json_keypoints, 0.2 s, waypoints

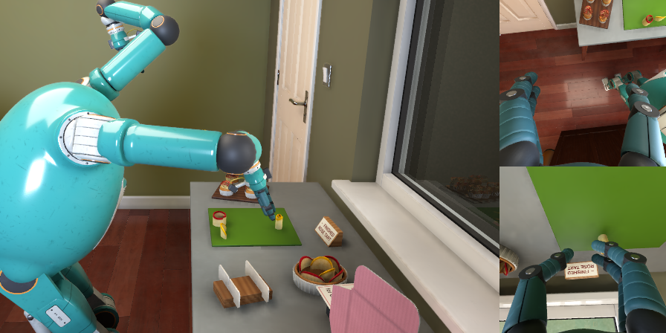R 555 -160 81, 42 -9 -90, 23 97 0, 26, tips 0 -22 146, 12 21 147, -12 21 147. L 243 429 416, 35 -14 -93, -38 -92 0, 126, tips 0 75 145, 12 -74 147, -12 -74 147. Base. Camera 15 -1357 634, 35 89 -30, 94 -35 5
{"right": {"points": [504.8, -149.3, 189.2, 549.6, -183.0, 80.6, 560.0, -137.9, 80.8], "thumb": [0.0, -22.4, 145.7], "index": [11.5, 21.0, 146.8], "middle": [-11.5, 20.9, 146.7]}, "left": {"points": [202.0, 445.3, 526.9, 215.5, 361.1, 415.3, 271.3, 496.1, 415.8], "thumb": [0.0, 75.2, 145.4], "index": [11.5, -74.1, 146.5], "middle": [-11.5, -74.1, 146.5]}, "base": [0.0, 0.0, 0.000]}

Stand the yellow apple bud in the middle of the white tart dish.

{"right": {"points": [536.7, -120.8, 189.8, 579.6, -158.1, 81.6, 593.5, -113.9, 81.9], "thumb": [0.0, -22.5, 145.7], "index": [11.5, 20.6, 146.7], "middle": [-11.5, 21.4, 146.6]}, "left": {"points": [201.8, 445.4, 526.6, 215.3, 361.1, 415.0, 271.2, 496.1, 415.5]}, "base": [0.0, -0.2, 0.000]}
